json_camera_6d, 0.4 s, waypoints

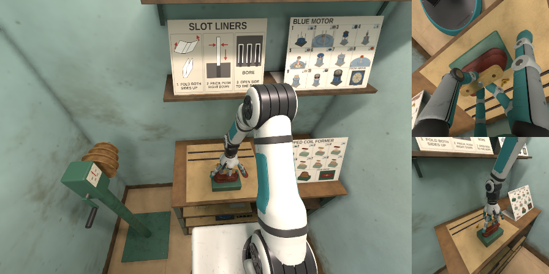R 126 194 964, 1 70 72, -9 -71 70, 19, tips 0 -19 147, 98 -32 141, 11 13 145, -9 13 146, -89 -29 145. Base. Camera 1805, 0 -67 -74
{"arm": {"position": [0.126, 0.194, 0.964], "rotation": [-0.996, 0.070, -0.059, -0.091, -0.712, 0.696], "gripper": 0.019, "thumb": [0.000, -0.019, 0.147], "index": [0.098, -0.032, 0.141], "middle": [0.011, 0.013, 0.145], "ring": [-0.009, 0.013, 0.146], "little": [-0.089, -0.029, 0.145]}, "base": [0.000, 0.000, 0.000]}

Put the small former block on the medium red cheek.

{"arm": {"position": [0.126, 0.201, 0.972], "rotation": [-0.996, 0.070, -0.058, -0.091, -0.712, 0.696], "gripper": 0.003, "thumb": [0.000, -0.001, 0.136], "index": [0.100, -0.032, 0.140], "middle": [0.014, 0.002, 0.141], "ring": [-0.014, -0.001, 0.141], "little": [-0.089, -0.029, 0.145]}, "base": [0.000, 0.000, 0.000]}
